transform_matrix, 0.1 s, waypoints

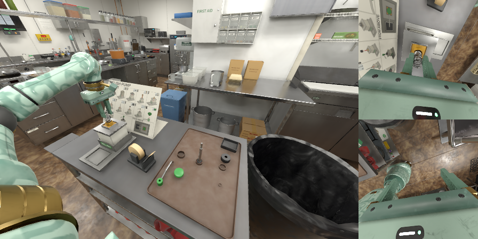R 355 -446 297, 0 0 -100, 0 -100 0, 110. L 394 593 204, 1 0 -100, -99 -12 -1, 23. Base. Head 31 34. Camera 160 46 496, 71 43 -56, 52 -85 0
right matrix: 1.000 0.000 -0.001 0.355 0.000 -1.000 0.000 -0.446 -0.001 0.000 -1.000 0.297; gripper: 0.110
left matrix: 0.118 -0.993 0.010 0.394 -0.993 -0.118 0.003 0.593 -0.002 -0.010 -1.000 0.204; gripper: 0.023
base: 0.000 0.000 0.000
head: 0.549 0.593

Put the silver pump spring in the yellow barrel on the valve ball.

right matrix: 1.000 0.000 0.000 0.355 0.000 -1.000 0.000 -0.446 0.000 0.000 -1.000 0.297
left matrix: 0.123 -0.992 0.009 0.394 -0.992 -0.123 -0.002 0.593 0.003 -0.008 -1.000 0.195; gripper: 0.020
head: 0.547 0.593
